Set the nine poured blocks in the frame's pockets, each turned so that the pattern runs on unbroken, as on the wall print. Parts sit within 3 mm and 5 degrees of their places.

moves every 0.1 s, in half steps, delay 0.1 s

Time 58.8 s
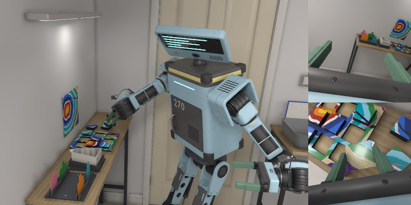C518 R437674667446574459439500579054e467628612 L577630460402508516515495599110e648652521

R506498474501462498500e469448517
R506498474501462498500e479460515
R504500474500462500500e485468511
R504500474500462500500e490476509
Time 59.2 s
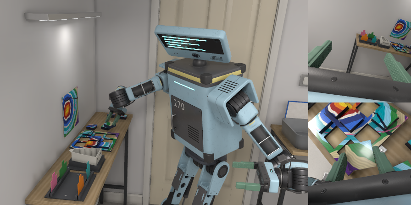C518 R439674661460574446419500559054e459616615 L577630460402508516515495599110e648652521

R506500474500462500500e491478505
R506502474500462500500e491476505
R504504474500462500500e490470504
R504506476500464500500e491466505
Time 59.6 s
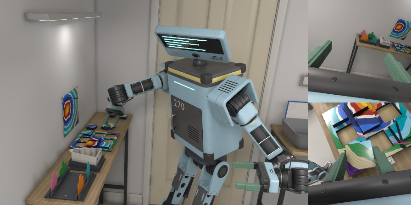C518 R440674655477574437406500534054e457611617 L577630460402508516515495599110e648652521

R505510476501464498500e491468507
R504510480500470500500e492470508
R503512486500478500500e493478506
R501506492e496486505
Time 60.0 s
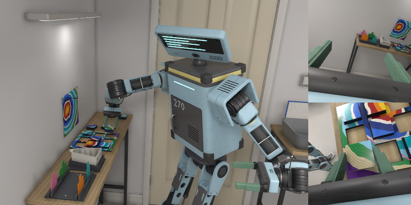C518 R441677650494574433400500509054e455603618 L577630460402508516515495599110e648652521

hold
R500498500500500500500
hold
R500504500
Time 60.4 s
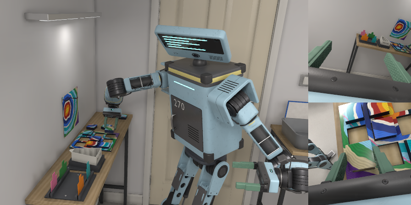C518 R441677650495574433400500508054e455602618 L577630460402508516515495599110e648652521

R501520503e495500513
R505538504497502501500e489498526
R503538503e493504523
R501530503
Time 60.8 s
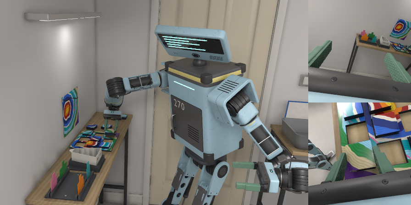C518 R441682650494573432400500509054e453602621 L577630460402508516515495599110e648652521

R500522500
R501516498502500501510
R500508500500500500507
hold
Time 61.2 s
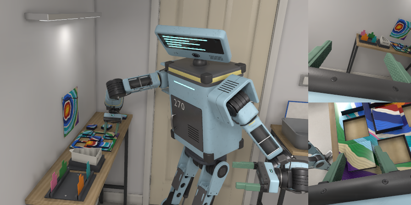C518 R441687650494573432400499508062e453605623 L577630460402508516515495599110e648652521

hold
R500500500
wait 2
R500480500
R499460502
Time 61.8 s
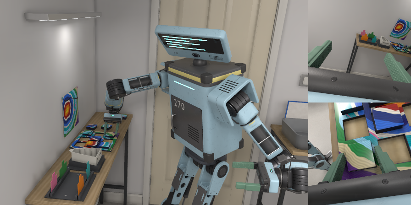C518 R441687650494573432400500509061e453605623 L577630460402508516515495599110e648652521

R488456513502502501500
R476464527503502499510e487466521
R458472543503504499500e482472543
R445480560503506499500
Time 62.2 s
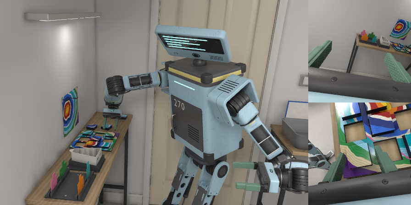C518 R438678654493574433400500510069e451598627 L577630460402508516515494599110e648652521

R439486570502508501500
R435492575502508501500
R432500576503508499500
R429508577503508499500
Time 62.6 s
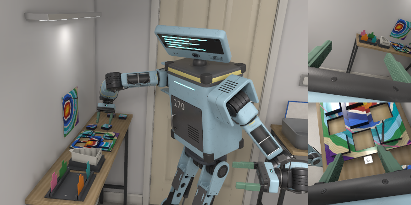C518 R426675667490575434401500514071e449598637 L577630460402508516515495599110e648652521

R433514572503508499500
R441518564504508502500
R453520550504506502500
R468520535502504501500
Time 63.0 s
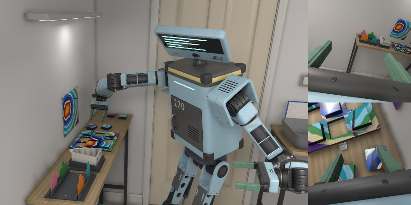C518 R412678683488576436402501520071e448603654 L577630460402508516515495599110e648652521

R484514517
hold
hold
hold
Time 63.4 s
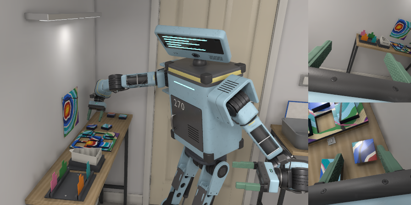C518 R408680688487576437402500521071e449606661 L577630460402508516515495599110e648652521

hold
R489520491500504500500
R481540483499504502500
R485542483e504520506
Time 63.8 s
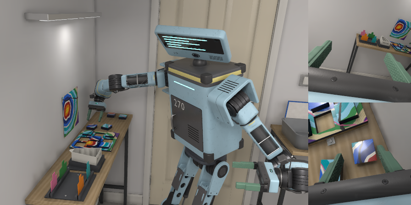C518 R407682687486576437403500522071e449607661 L577630460402508516515495599110e648652521

R494530489
R496520494
R499514497
hold
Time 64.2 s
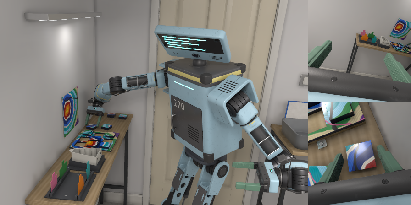C518 R405689684485576437403500523071e450611661 L577630460402508516515495599110e648652521

hold
R501500498500502500473
hold
R500500500500500500500
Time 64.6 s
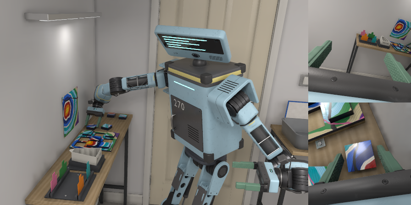C518 R405690684484576437403500524067e450611661 L577630460402508516515495599110e648652521

hold
hold
R500500500
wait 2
R500480500
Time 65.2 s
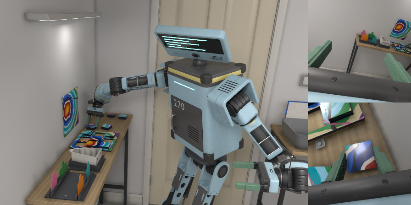C518 R405690684484576437403500524054e450611661 L577630460402508516515495599110e648652521

R500460500
R498448495500508500500
R498450488501516498500
R498460484501526498500
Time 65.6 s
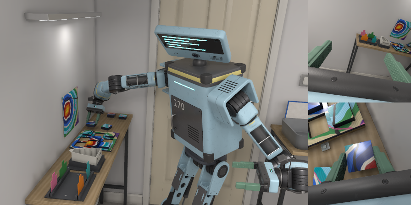C518 R405683684483576438403499526054e449606658 L577630460402508516515495599110e648652521

R499472482500534500500
R499482480500538500500e497458455
R498488478500538500500
R498494478500538500500
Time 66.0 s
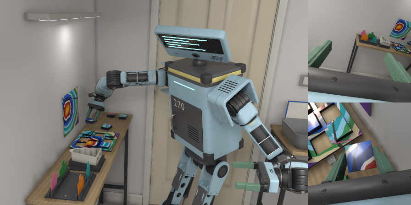C518 R405676679467576444414500551054e448595646 L577630460402508516515495599110e648652521

R500500478500536500500
R499500480500536500500
R499498480500538500500
R498498480500538500500
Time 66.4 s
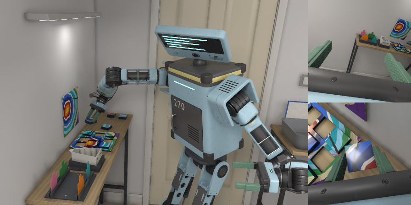C518 R405676675455576454428500570054e448591639 L577630460402508516515495599110e648652521

R498500478500538500500
R499500480500538500500
R499500480500538500500
R499500480500538500500
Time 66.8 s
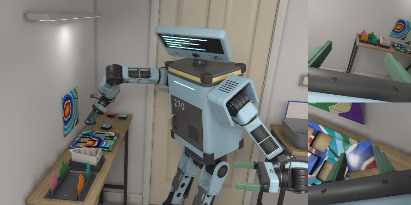C518 R404675671444576468451500587054e450586629 L577630460402508516515495599110e648652521

R500500478500538500500
R499498480500538500500e518474457
R499500480500538500500e520478456
R500500478500538500500e526498442
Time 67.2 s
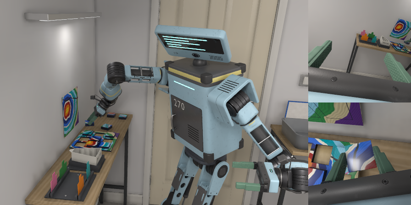C518 R404675667437577486478500598054e454581620 L577630460402508516515495599110e648652521

R498498478500536500500e531504435
R500500478502538501500e531498446
R500498478502538501500e528486458
R499500480500538500500
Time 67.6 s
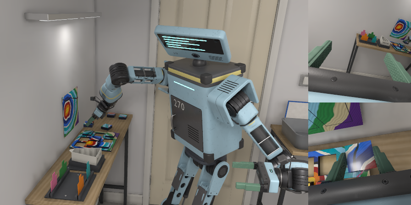C518 R404675662436577504506500600054e460581608 L577630460402508516515495599110e648652521

R501502481500538500500
R500498478500538500500
R500498478500538500500
R500500478500538500500
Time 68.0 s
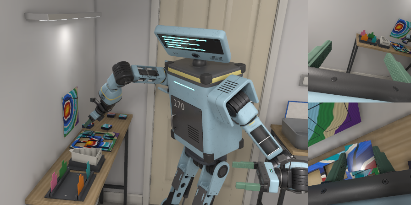C518 R405675658439576522534500594054e465577600 L577630460402508516515495599110e648652521

R500500478500536500500
R502500479500536500500
R501500481500538500500
R500500478500538500500
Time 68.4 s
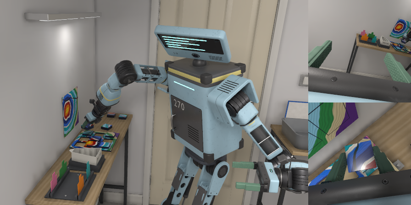C518 R405675653448576538558500581054e469575596 L577630460402508516515495599110e648652521

R500500478500538500500
R502500479500538500500
R501500481500538500500
R502500479500538500500
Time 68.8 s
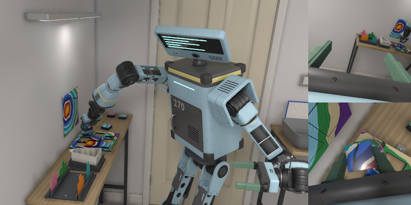C518 R405675649460576551579500561054e471576594 L577630460402508516515495599110e648652521

R502500479500538500500
R502500479500538500500
R501500481500538500500
R501502481500538500500
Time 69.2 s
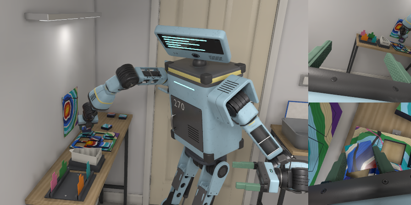C518 R405675644476577560593500537054e471580593 L577630460402508516515495599110e648652521

R501504481500538500500
R502506479500538500500
R502508479500536500500
R502510484500530500500
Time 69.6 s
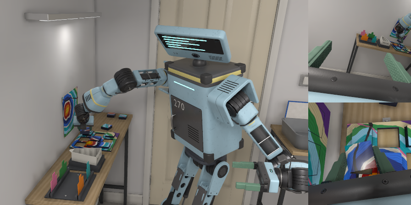C518 R406676640494576564600500509054e468586595 L577630460402508516515495599110e648652521

R501510487500522500500e491532511
Re498522506
R501502498
R502502501500500500500
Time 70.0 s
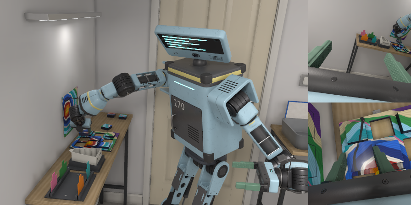C518 R406678637505576564600500492054e466592598 L577630460402508516515495599110e648652521

hold
R499504502
R495518502500502500500
R494536504501502498500e492544510
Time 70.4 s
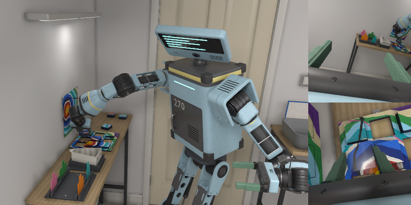C518 R406678637505576564600500492054e466592598 L577630460402508516515495599110e648652521

R494540504e495544507
R497530501e498530506
R498518499
R500514500500500500510
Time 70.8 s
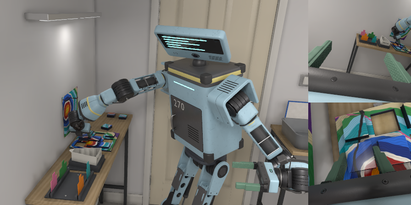C518 R405685638506576565600499491054e465600600 L577630460402508516515495599110e648652521

R502512501500500500507
hold
hold
R500500500
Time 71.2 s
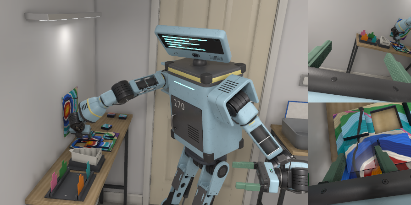C518 R405688638506576564600500491061e465602600 L577630460402508516515495599110e648652521

hold
hold
hold
R500480500
R501460503
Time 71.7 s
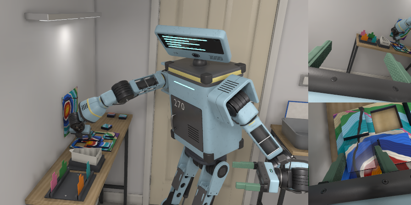C518 R405687638506576564600500491061e465602600 L577630460402508516515495599110e648652521

R506452511500504500500
R515462528500506500510
R522470546500508500500
R529478560500512500500
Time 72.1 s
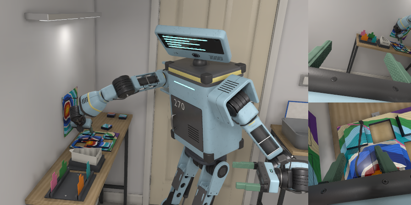C518 R407678642508576564599500488061e466595598 L577630460402508516515495599110e648652521

R536484571501514498500
R539490579503514499500e488476514
R540494581502514501500
R541500580502516501500
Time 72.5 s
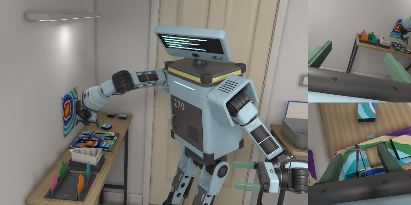C518 R415676658514576564598500478071e465589599 L577630460402508516515494599110e648652521

R539502579502516501500
R539508579501514498500
R537514574501514498500
R535518568502512501500e479506535
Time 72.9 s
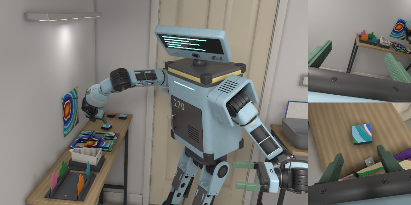C518 R423676674522575562595499468071e461587604 L577630460402508516515495599110e648652521

R528520553502510501500
R518518535
R508512516500504500500
R502504505500502500500
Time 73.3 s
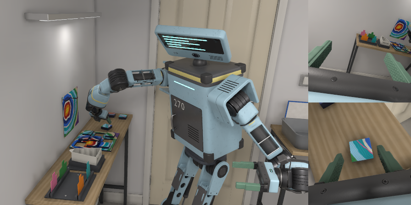C518 R428681684525575561592500462071e458589610 L577630460402508516515495599110e648652521

hold
hold
R506518511
R511534522
R511538522
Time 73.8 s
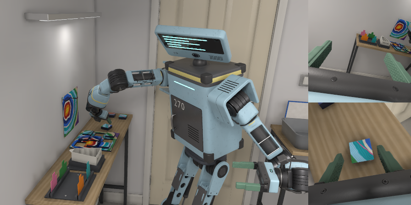C518 R429682685525575561592500461071e457590612 L577630460402508516515495599110e648652521

R505530513
R502522505
R501514503
hold
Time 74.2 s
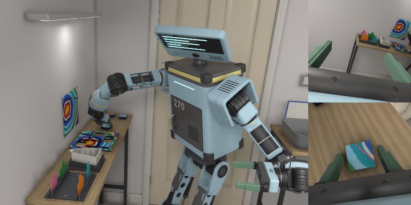C518 R430689689526575561592500461071e456596614 L577630460402508516515495599110e648652521

R500502500
R500500500501500498473
hold
R500500500
